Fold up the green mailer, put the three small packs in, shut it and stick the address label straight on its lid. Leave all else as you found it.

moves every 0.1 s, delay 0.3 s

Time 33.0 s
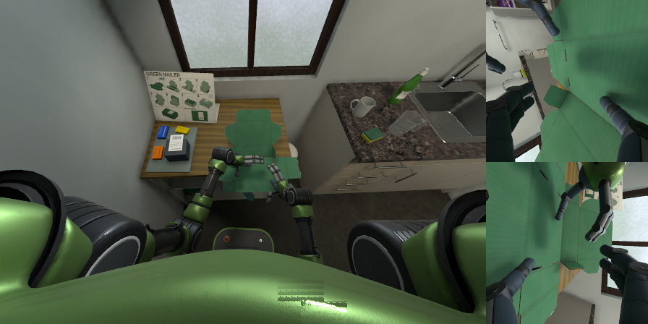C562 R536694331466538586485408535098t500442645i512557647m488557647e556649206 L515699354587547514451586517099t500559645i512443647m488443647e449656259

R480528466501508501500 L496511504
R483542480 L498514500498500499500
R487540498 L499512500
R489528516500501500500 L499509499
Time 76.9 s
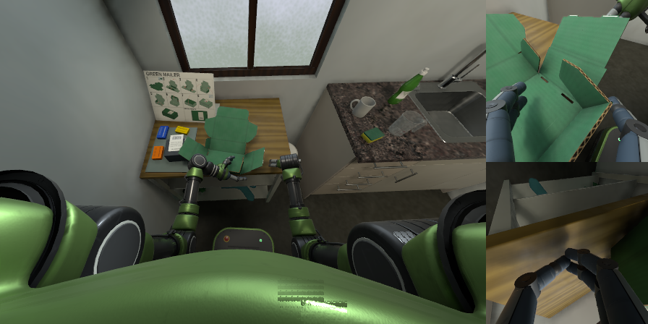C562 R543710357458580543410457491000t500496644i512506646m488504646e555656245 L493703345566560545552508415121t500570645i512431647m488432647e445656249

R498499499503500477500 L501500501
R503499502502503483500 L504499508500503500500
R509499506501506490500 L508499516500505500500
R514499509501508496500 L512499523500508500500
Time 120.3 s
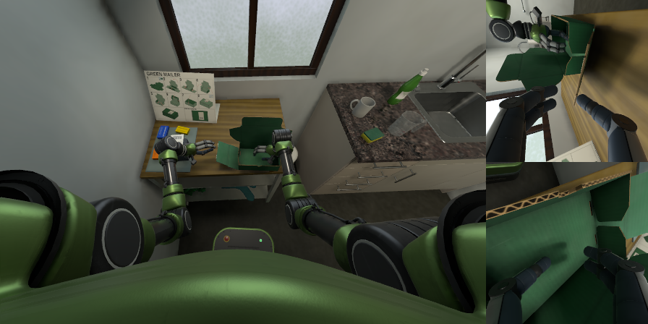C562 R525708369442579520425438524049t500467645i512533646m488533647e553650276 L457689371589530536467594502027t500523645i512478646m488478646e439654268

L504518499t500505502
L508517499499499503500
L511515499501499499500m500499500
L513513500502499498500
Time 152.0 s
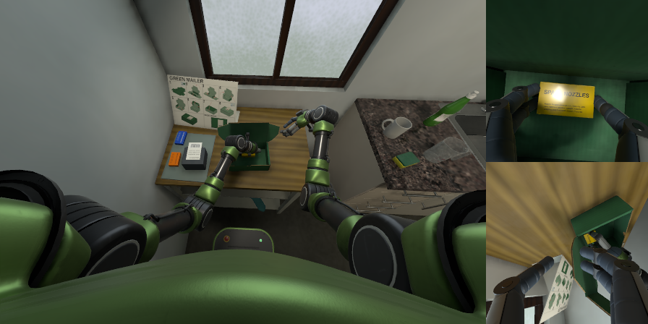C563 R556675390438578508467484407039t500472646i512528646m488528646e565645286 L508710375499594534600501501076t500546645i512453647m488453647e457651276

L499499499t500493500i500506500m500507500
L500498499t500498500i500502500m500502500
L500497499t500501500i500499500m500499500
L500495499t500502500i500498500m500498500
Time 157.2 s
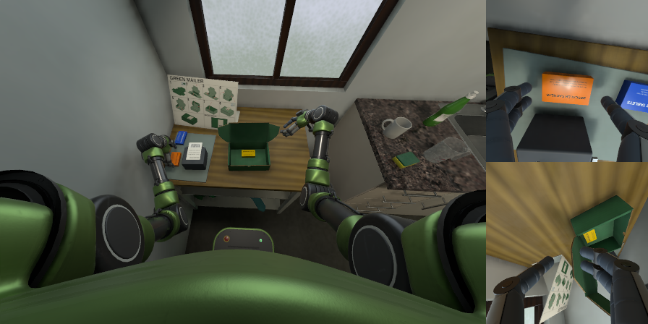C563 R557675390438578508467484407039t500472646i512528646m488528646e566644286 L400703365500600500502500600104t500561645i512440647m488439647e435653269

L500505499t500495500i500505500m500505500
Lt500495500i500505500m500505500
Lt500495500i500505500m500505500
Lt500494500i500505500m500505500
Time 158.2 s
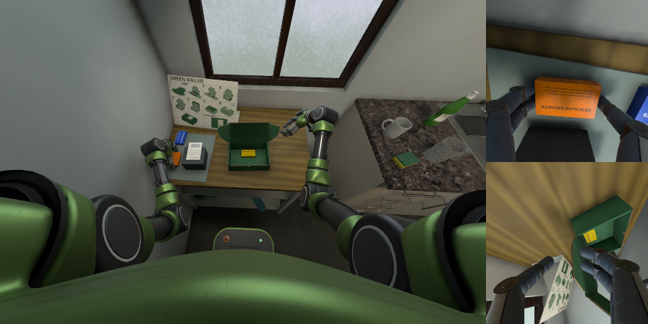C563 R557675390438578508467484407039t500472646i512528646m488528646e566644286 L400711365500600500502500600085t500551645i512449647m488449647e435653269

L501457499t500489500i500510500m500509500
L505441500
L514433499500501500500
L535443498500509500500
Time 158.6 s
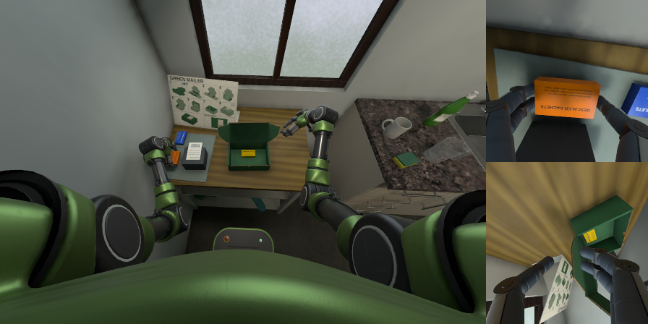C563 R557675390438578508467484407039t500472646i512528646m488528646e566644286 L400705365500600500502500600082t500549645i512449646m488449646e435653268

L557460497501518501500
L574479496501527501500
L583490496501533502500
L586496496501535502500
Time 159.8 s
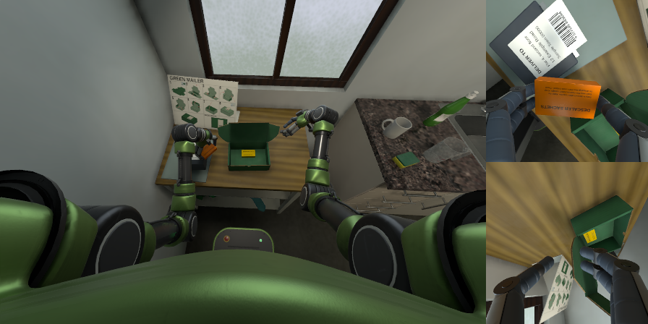C563 R557675390438578508467484407039t500472646i512528646m488528646e566644286 L457684363497600505571499570082t500549645i512450646m488450646e445655265

L587507490501536501500
L587507490502537501500
L582507490502535501500
L561505492501526500500
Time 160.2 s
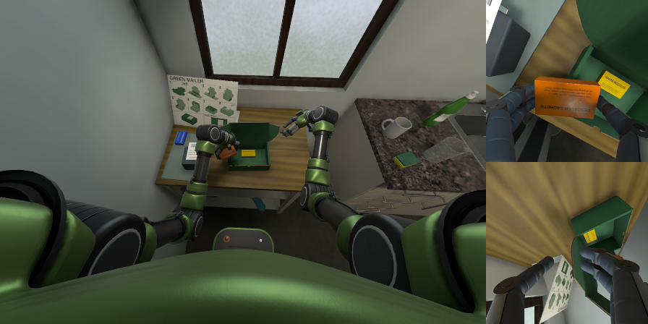C563 R557675390438578508467484407039t500472646i512528646m488528646e566644286 L483686361497600508592500538082t500549645i512450646m488450646e449654267

hold
hold
L504499498
hold
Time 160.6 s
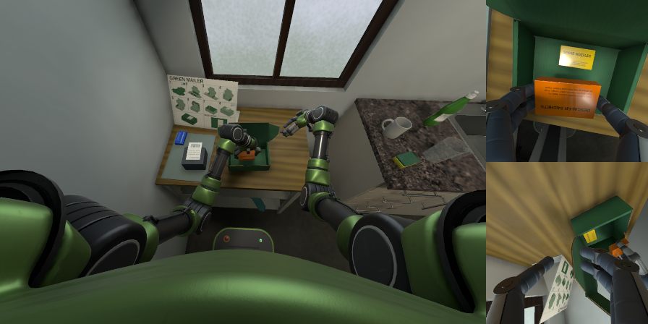C563 R556675390438578508467484407039t500472646i512528646m488528646e565644286 L506688358498599510600501505082t500549645i512450646m488450646e455652273

hold
L500520502496500500500
L500540505492500500500
L499555506491500500500
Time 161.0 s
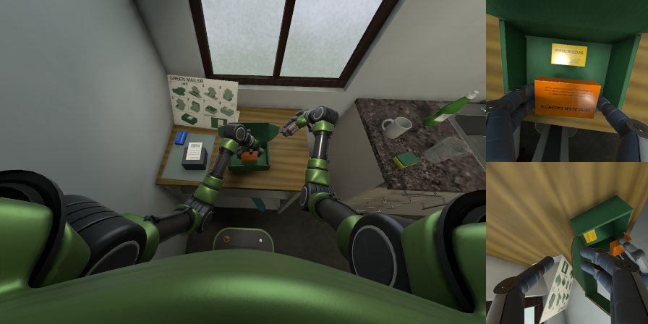C563 R557675390438578508467484407039t500472646i512528646m488528646e566645286 L509688358500599510600500502082t500549645i512450646m488450646e457651274

L499557505493500499500
L498549502496500499500
L498537500
L499522499
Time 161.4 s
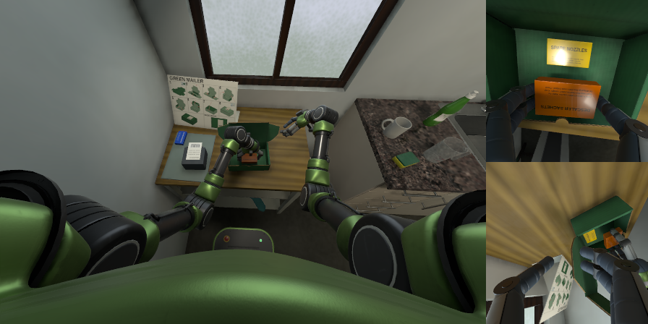C563 R556675390438578508467484407039t500472646i512528646m488528646e565644286 L509700359499600503600501502082t500549645i512450646m488450646e457651277

L499510499500500500500
hold
hold
hold
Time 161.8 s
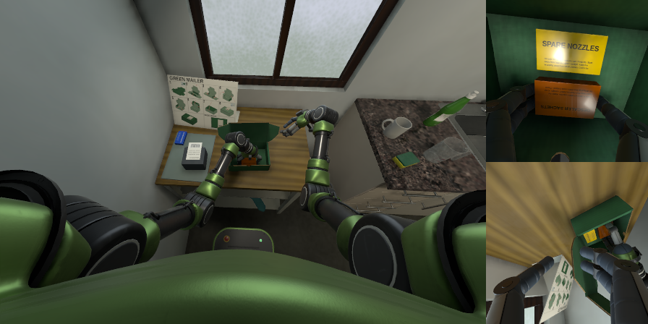C563 R557675390438578508467484407039t500472646i512528646m488528646e565645286 L509711359500600500600500502082t500549645i512450646m488450646e458650279

hold
L500499499
Lt500492500i500507500m500506500
Lt500497500i500502500m500502500
L500497499t500501500i500499500m500499500
Lt500502500i500498500m500498500
L499495499t500503500i500497500m500497500
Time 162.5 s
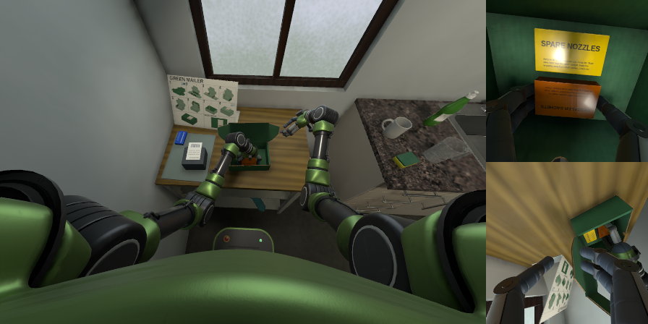C563 R557675390438578508467484407039t500472646i512528646m488528646e565645286 L509712359500600500600500502082t500549645i512450646m488449646e458650279

L499485499t500504500i500496500m500496500
L499473499t500508500i500494500m500494500
L499462498502500500500i500496500m500496500
L500455495504500500500t500504500m500498500
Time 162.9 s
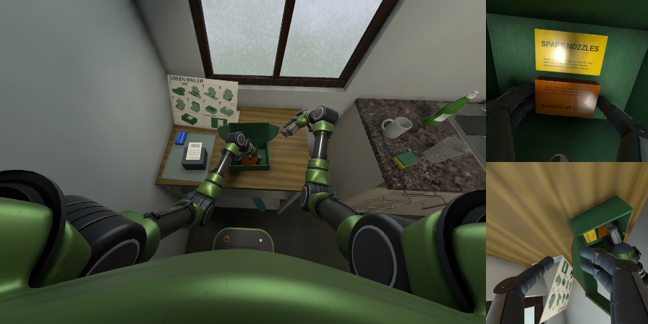C563 R556675390438578508467484407039t500472646i512528646m488528646e565645286 L509711359500600500600500502088t500552645i512447646m488447646e458650279

L500450493507500500500
L500449491509500500500
L499461493508500500500
hold
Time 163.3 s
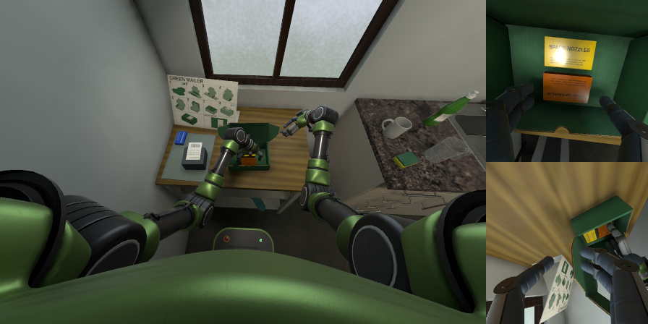C563 R557675390438578508467484407039t500472646i512528646m488528646e565644286 L509700359500600503600500502098t500558645i512443646m488443646e458650278

hold
hold
hold
hold
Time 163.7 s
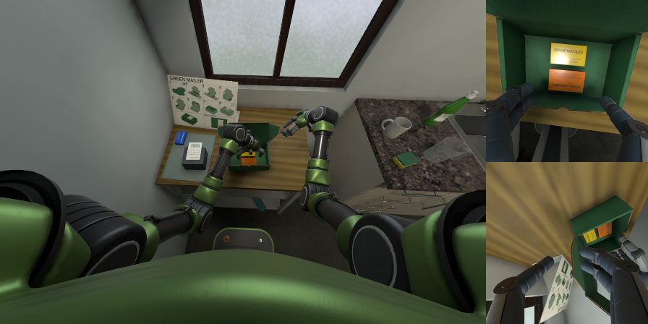C563 R557675390438578508467484407039t500472646i512528646m488528646e565645287 L509689358500599511600500502098t500558645i512443646m488443646e457652274

hold
hold
L499499498
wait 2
L499500499
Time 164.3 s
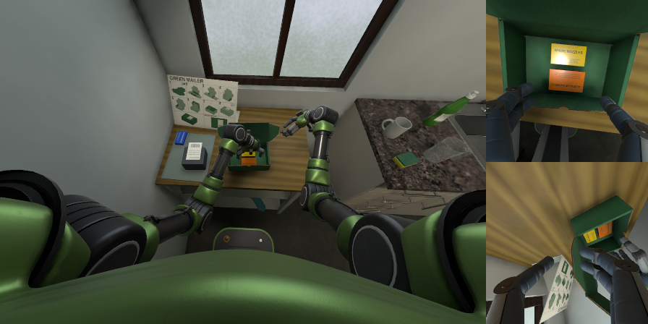C563 R557675390438578508467484407039t500472646i512528646m488528646e565645286 L509688357500599511600500502098t500558645i512443646m488443646e457652274

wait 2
L474497502500491501500t500508500i500492500m500492500
L449495504501481501500t500512500i500488500m500488500
L427493506501474501500
L419492507501470501500t500506500
L416491508502470501500
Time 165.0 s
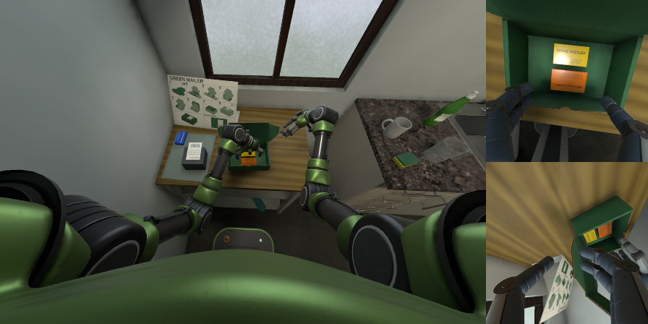C563 R556675390438578508467484407039t500472646i512528646m488528646e565644286 L506688358499599511600500505105t500562645i512439647m488439647e456652273

L416491508502469501500
L416492511502469502500
L417493515501469502500
L420495523501469502500
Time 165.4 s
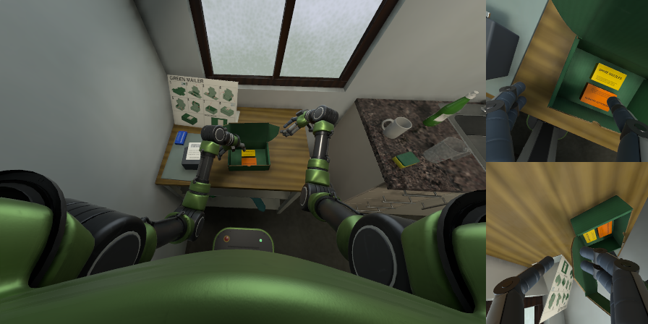C563 R557674390438578508467484407039t500472646i512528646m488528646e566645286 L482686361495599511594500535123t500571645i512431646m488431646e450654268

L423496532501469502500
L427498540501469502500
L429498546502469502500
L431499548502469502500
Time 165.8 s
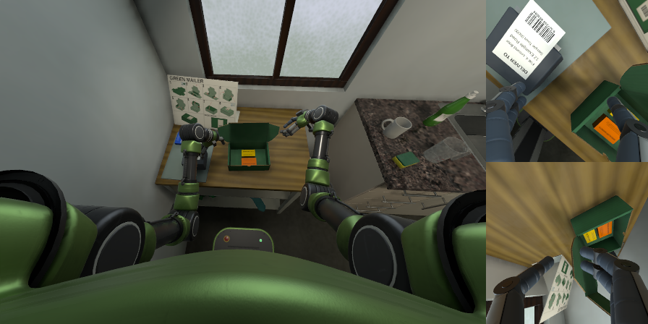C563 R557675390438578508467484407039t500472646i512528646m488528646e566644287 L456684366491599510577501564123t500571645i512431646m488431646e446654266

L431498550502469502500
L431498550502469502500
L431498550502470502500
L432502550502472502500
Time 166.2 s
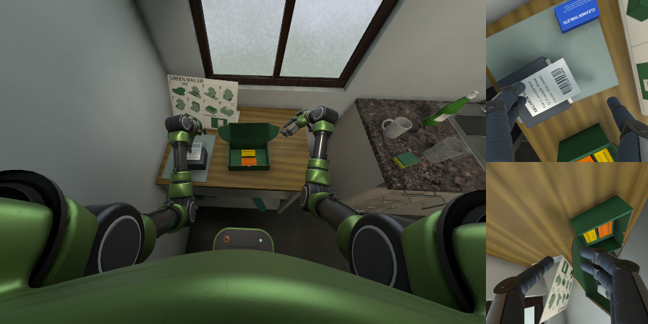C563 R557675390438578508467484407039t500472646i512528646m488528646e566644286 L435684380487599507552501585123t500571645i512431646m488431646e442652276

L435509548502476502500
L449528538502483501500
L466545525
L482543512501496501500
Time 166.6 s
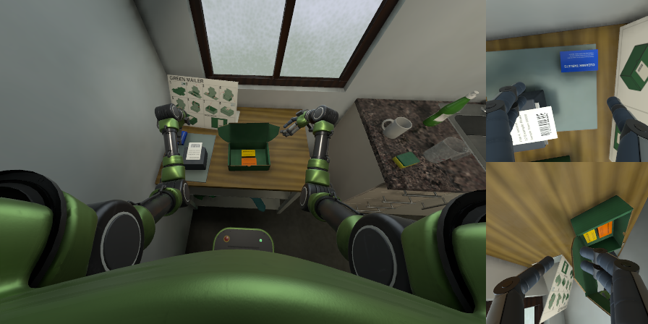C563 R557675390438578508467484407039t500472646i512528646m488528646e566645286 L413684395484599503523501597123t500571645i512431646m488431646e436645291

L493528505
hold
hold
hold
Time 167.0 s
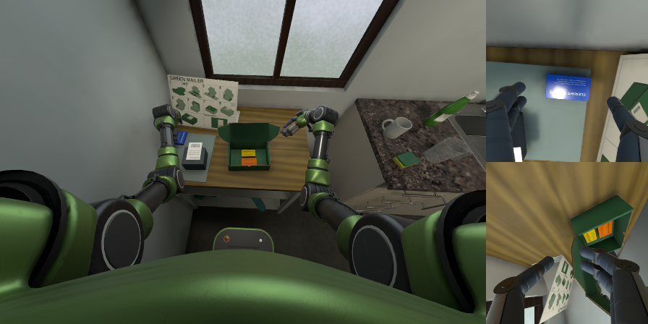C563 R557675390438578508467484407039t500472646i512528646m488528646e566645286 L402696403483599502511500599123t500571645i512431646m488431646e431638300

hold
hold
hold
L501499499
hold
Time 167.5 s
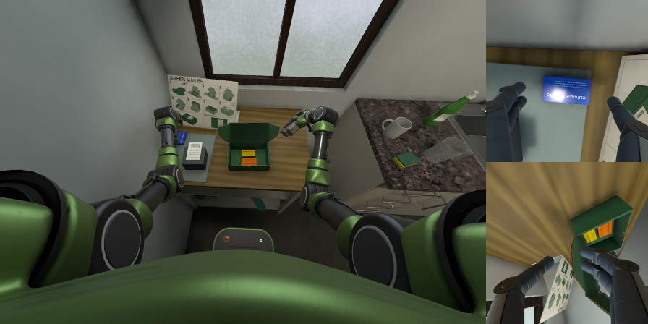C563 R557675390438578508467484407039t500472646i512528646m488528646e566645286 L402698404482598502511500599123t500571645i512431646m488431646e431638301

hold
L500511499t500494500i500506500m500506500
L499522499
L499529499i500506500
L499528499t500495500i500505500m500505500
L500523499t500495500i500506500m500505500
L500516499t500495500m500505500
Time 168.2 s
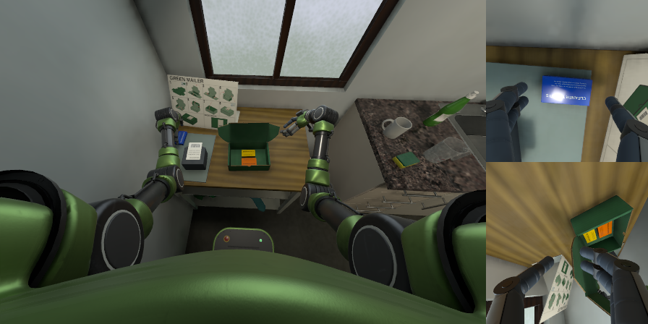C563 R557674390438578508467484407039t500472646i512528646m488528646e566645286 L402700404482598502511500599114t500566645i512435646m488435647e431638301

L500509499t500495500i500506500m500505500
L500504499t500495500i500506500m500505500
Lt500495500i500506500m500505500
Lt500495500i500506500m500505500
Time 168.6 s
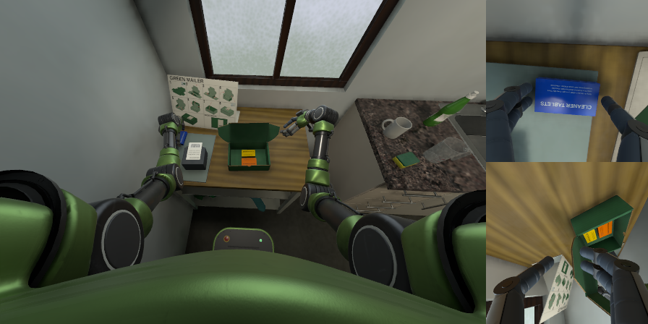C563 R557675390438578508467484407039t500472646i512528646m488528646e566645286 L402709404482598502511500599102t500561645i512441646m488440646e431637302

Lt500499500i500501500m500506500
Lt500497501i500503501m500502501
Lt500493501i500505501m500504501
L500498499t500488501i500508501m500506501
L500492498i500509501m500508501
L500484498
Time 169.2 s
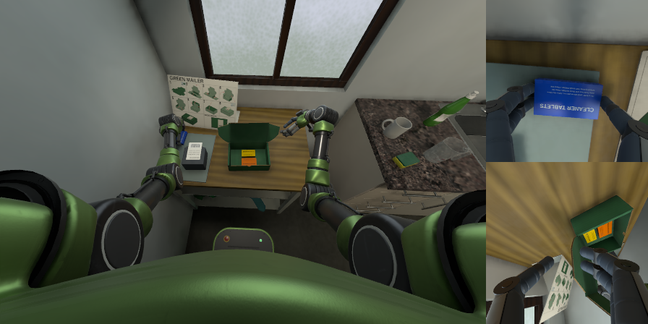C563 R557675390438578508467484407039t500472646i512528646m488528646e566645286 L402710404482598502511500599093t500556646i512446646m488446647e431636303

L500470499
L501457498m500508500
L505442496
L512434491500501500500
L528444479500506500500
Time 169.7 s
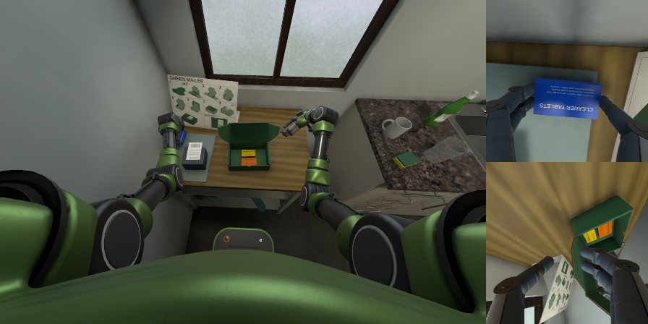C563 R557675390438578508467484407039t500472646i512528646m488528646e566645286 L402706404482598502511500599091t500555646i512446647m488446647e431637302

L545461466500513501500
L559480455500520501500
L565491450501526501500
L568496448501529501500
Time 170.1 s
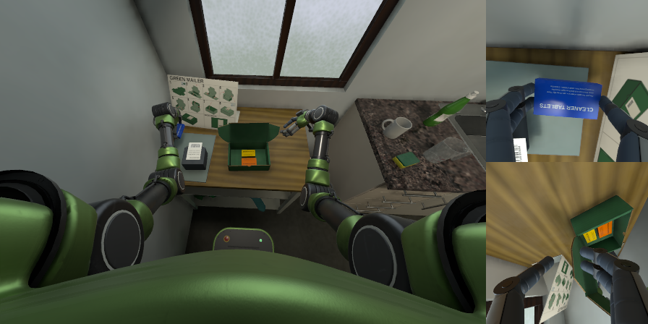C563 R557675390438578508467484407039t500472646i512528646m488528646e566645286 L405688402482598503513499599091t500555646i512447647m488446647e433640298

L569499447501531501500
L569500448501531501500
L569501448501531501500
L571501450502531501500
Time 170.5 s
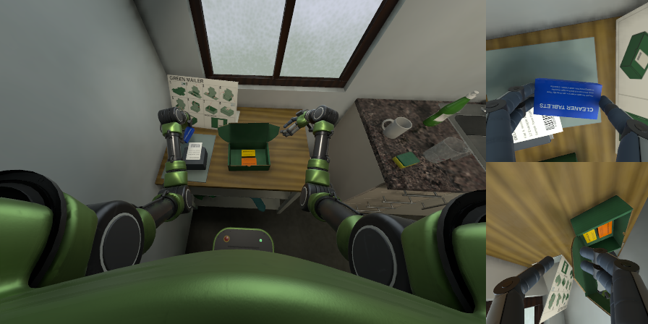C563 R557675390438578508467484407039t500472646i512528646m488528646e566645286 L423684388482598508536499593091t500555646i512447647m488446647e439649284

L572501454502532501500
L576503463502532501500
L579504474501532502500
L582506486501532502500
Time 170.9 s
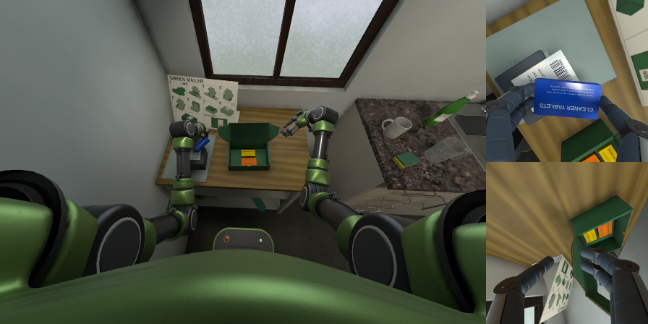C563 R557675390438578508467484407039t500472646i512528646m488528646e566644286 L444684373484598515564498577091t500555646i512447647m488446647e444654268

L584507494501532501500
L585508499501531501500
L585508501501531501500
L585507501502531501500
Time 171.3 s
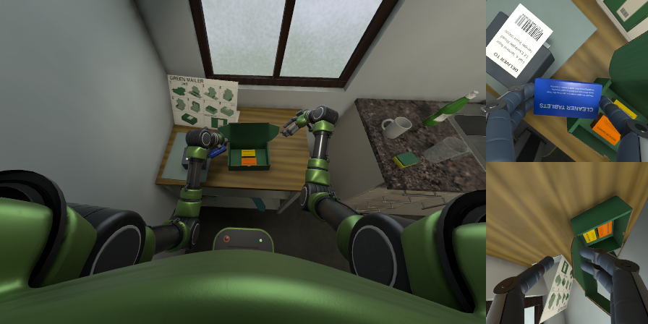C563 R557674391438578508467484407039t500472646i512528646m488528646e566644287 L468685364488597522586499552091t500555646i512447647m488446647e447655261

L581506501502530500500
L559504500501522500500
L535502500
hold
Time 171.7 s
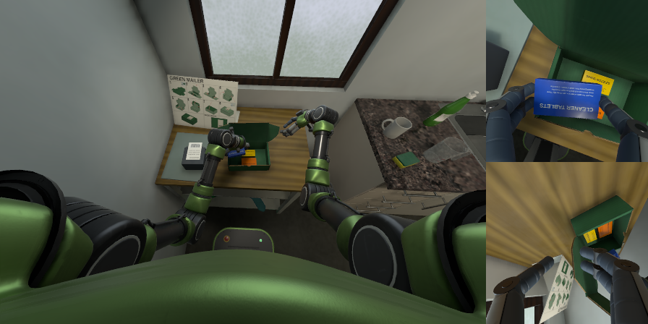C563 R557675390438578508467484407039t500472646i512528646m488528646e566644286 L494687364494596526598501521091t500555646i512447647m488446647e452654267

hold
hold
hold
hold
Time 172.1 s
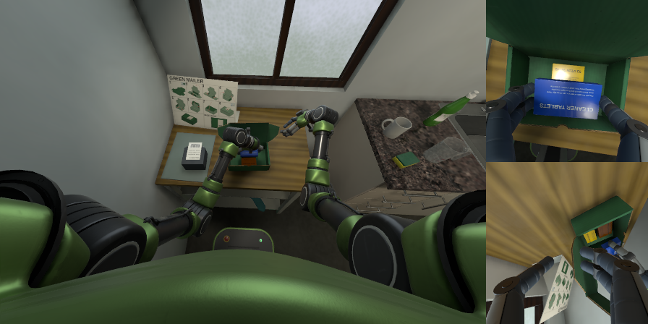C563 R556675390438578508467484407039t500472646i512528646m488528646e565644286 L508688364498596527600501502091t500555646i512447647m488446647e456652272

hold
L498500499
hold
hold
hold
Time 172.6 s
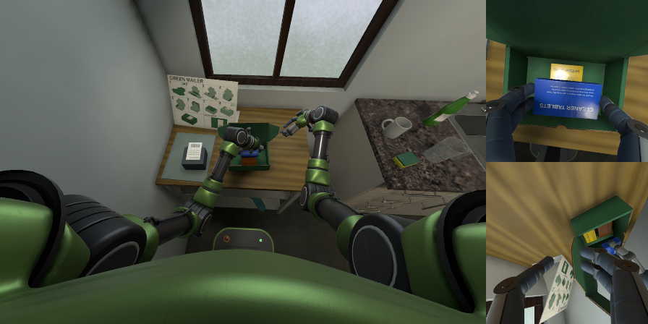C563 R556675390438578508467484407039t500472646i512528646m488528646e565644286 L509688365499596527600501502091t500555646i512447647m488446647e456652272

hold
L499515504495500500500
L499531507490500499500
L499544508489500499500
L499545505
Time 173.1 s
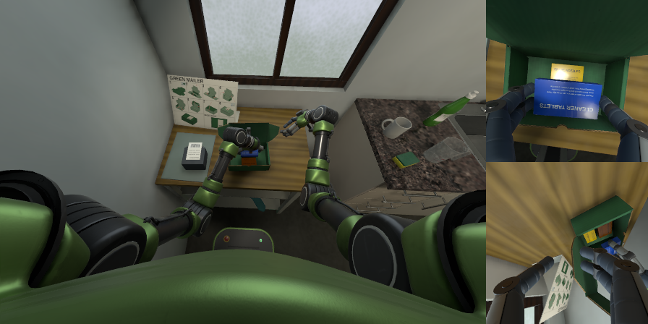C563 R557675390438578508467484407039t500472646i512528646m488528646e565644286 L509689365499596527600500502091t500555646i512447647m488446647e456652272

L499538502
L499526499
L499515499
hold
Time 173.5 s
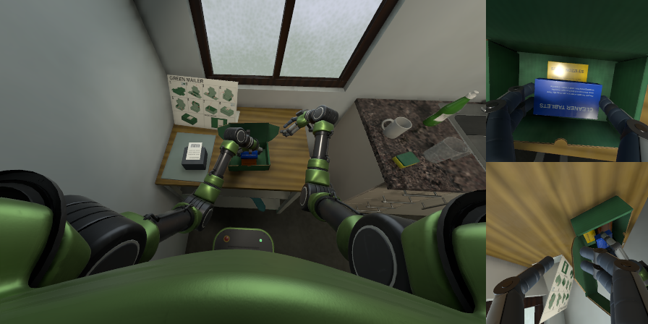C563 R557675390438578508467484407039t500472646i512528646m488528646e565644286 L509700367500598518600500502091t500555646i512447647m488446647e457651276

hold
L499501499
hold
hold
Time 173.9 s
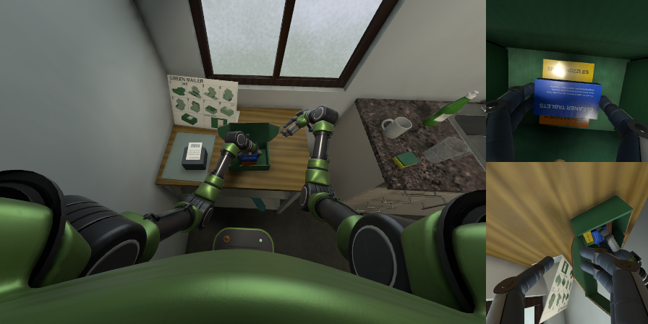C563 R557674390438578508467484407039t500472646i512528646m488528646e565645286 L508706367500599517600500502091t500555646i512447647m488446647e457651277

L499500499t500495500i500504500m500504500
L499499499t500499500i500500501m500500501
Lt500502500i500498500m500498500
L499495499t500503500i500497500m500497500
L500483499t500504500i500497500m500497500
L500468498501500500500t500506500i500494500m500494500
L500453494506500501500
L500447491511500501500t500503500
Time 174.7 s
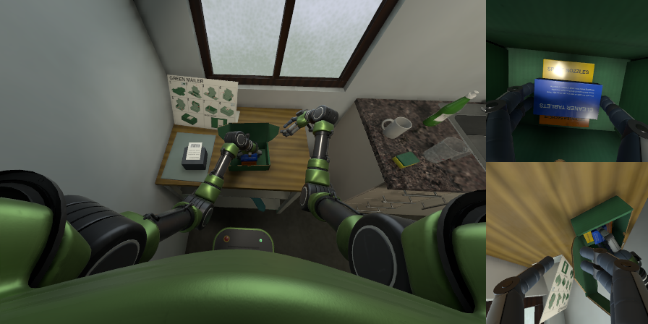C563 R556675390438578508467484407039t500472646i512528646m488528646e565644286 L508706367500599517600500502096t500558645i512444647m488444647e457651277

L499458491511500500500
L499474493
L499489496503500500500
hold
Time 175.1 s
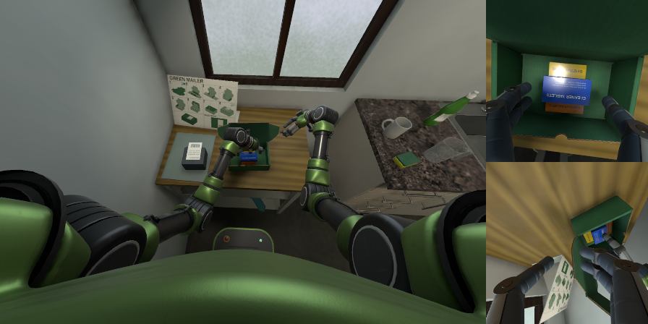C563 R556675390438578508467484407039t500472646i512528646m488528646e565645286 L508693365499597524600500502106t500563645i512439647m488439647e457651274

hold
hold
R501499498 L491495495511510504500t500496500i500503500m500504500
R502499497499499500500 L483492491523520509500t500488500i500511500m500511500
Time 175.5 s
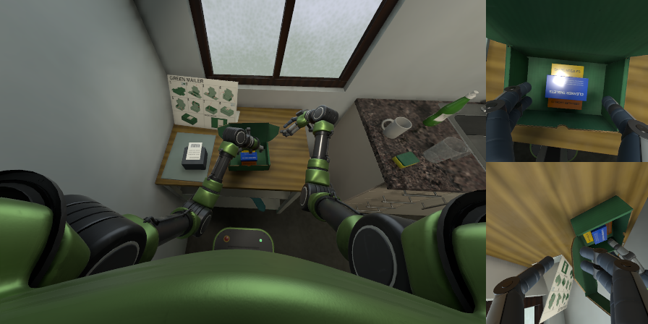C563 R557675390438578508467484407039t500472646i512528646m488528646e566644286 L508689365499596528600500502106t500563645i512439647m488439647e456652272

L475489488532529513500t500488500m500512500
L472488487536532515500t500488500i500511500m500511500
L469488488537533517500t500488500i500511500m500512500
L467489489536533518500t500488500i500511500m500512500
